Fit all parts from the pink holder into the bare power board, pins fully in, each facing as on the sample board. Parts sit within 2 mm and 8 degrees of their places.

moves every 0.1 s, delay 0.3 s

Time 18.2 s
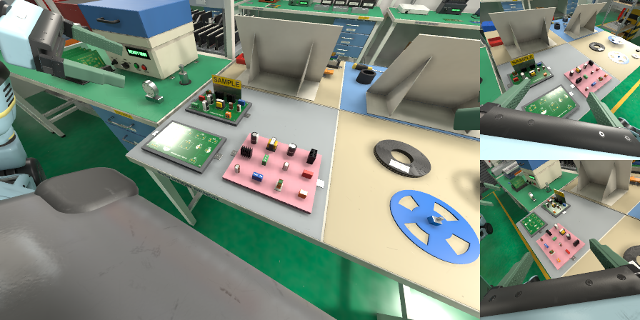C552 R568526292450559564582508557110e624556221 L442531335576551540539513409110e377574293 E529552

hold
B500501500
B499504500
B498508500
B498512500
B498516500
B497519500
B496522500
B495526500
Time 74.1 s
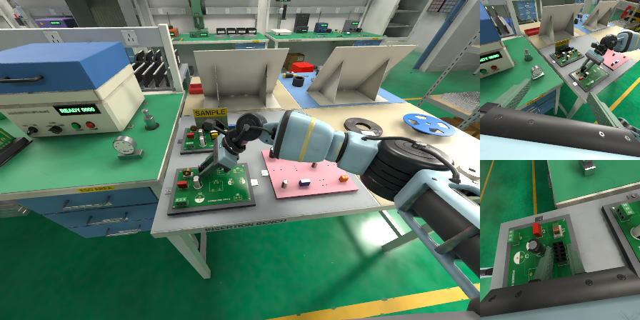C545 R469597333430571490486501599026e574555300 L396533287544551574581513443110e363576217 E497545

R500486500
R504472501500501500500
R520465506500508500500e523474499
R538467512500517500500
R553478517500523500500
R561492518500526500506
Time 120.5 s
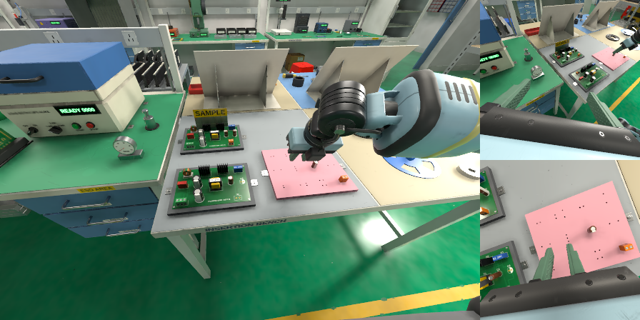C545 R545583335502592539600501494026e615531284 L396533287544551574581513443110e364576217 E497545

R538500493500540500500e506501495
R538501492499540500500e506502495
R537503492499540500500e506503495
R536507492499539500500e507504495
R531515493499534499500e505506496
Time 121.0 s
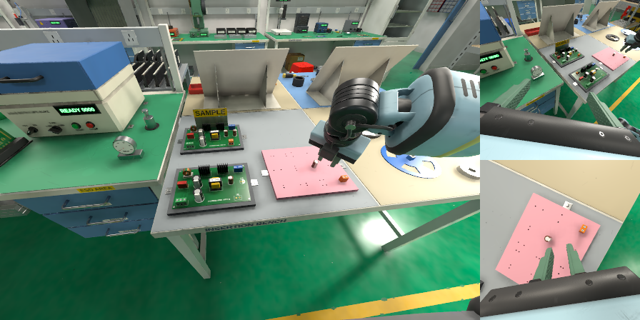C545 R566583332528592527568501427026e619531281 L396533287544551574581513443110e364576217 E497545

R524521495500526499500
R513522497500515500500
R504520499
R500511500
hold
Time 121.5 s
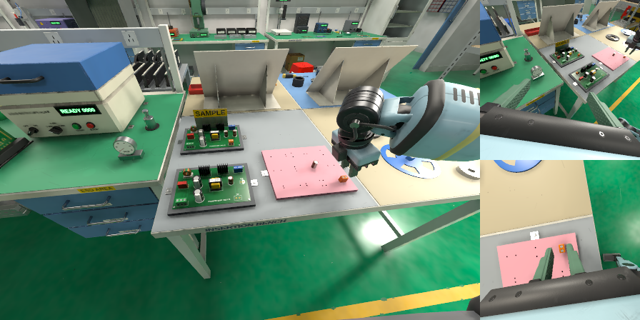C545 R582591328538592505515500401026e622534278 L396533287544551574581513443110e364576217 E497545

hold
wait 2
R500505500
R500510500
R500512500
R500510500
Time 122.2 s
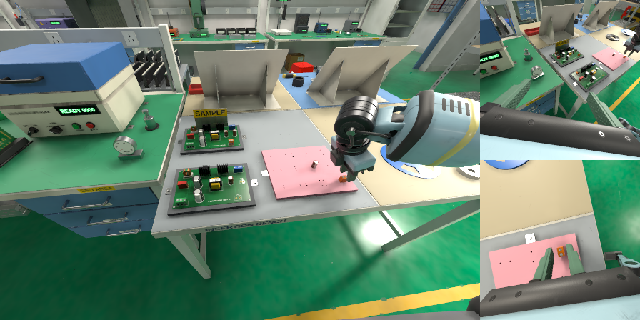C545 R582595328538592505513500401026e622537278 L396533287544551574581513443110e364576217 E497545

R500506500
R499503500
hold
R500501500
R500500500500500499474
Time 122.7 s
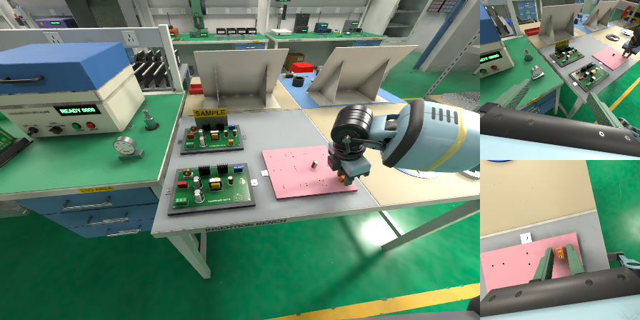C545 R582600328538592505513500401026e622539279 L396533287544551574581513443110e364576217 E497545

hold
R500500500500500500500
hold
hold
hold
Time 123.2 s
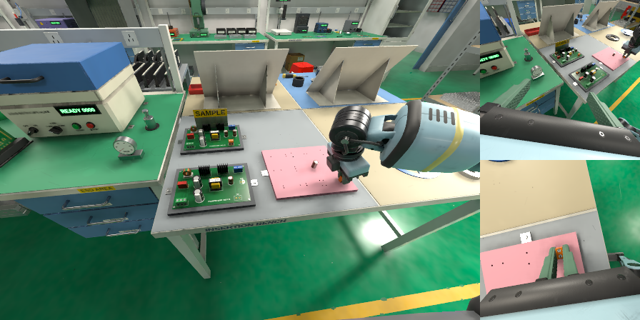C545 R582600328539592505513500401012e622539279 L396533287544551574581513443110e364576217 E497545

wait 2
R500489500
R498477500500498500500
R490465499500489500500
R480461498500478500500e498481500 Le499500500
R469470498500466500500e495482502
R461485497500458500500
